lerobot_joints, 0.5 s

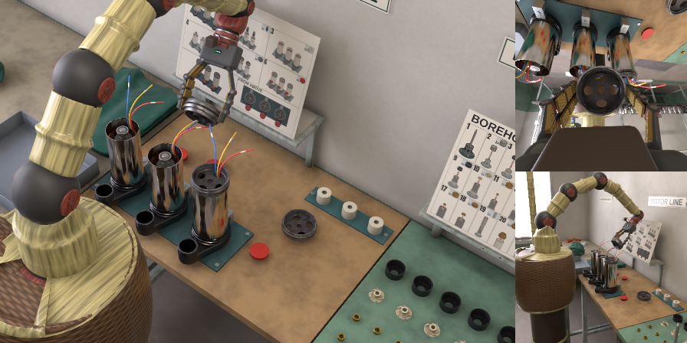R joints -7 42 18 69 -4 95 -4, 551 49 335, -69 -16 -71, 22 -98 0, 96. Torso joints 390. Base. Camera -481 -851 1594, 56 39 -73, 60 -80 4
{"j1.pos": -7.2, "j2.pos": 41.5, "j3.pos": 18.2, "j4.pos": 69.5, "j5.pos": -3.8, "j6.pos": 95.2, "j7.pos": -4.4, "grip.pos": 73, "t1.pos": 389.8, "forward.pos": 0.0, "left.pos": 0.0, "turn_left.pos": 0.0}

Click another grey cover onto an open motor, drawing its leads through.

{"j1.pos": 0.5, "j2.pos": 39.3, "j3.pos": 19.4, "j4.pos": 72.1, "j5.pos": 4.4, "j6.pos": 93.7, "j7.pos": 4.7, "grip.pos": 63, "t1.pos": 389.8, "forward.pos": 0.0, "left.pos": 0.0, "turn_left.pos": 0.0}
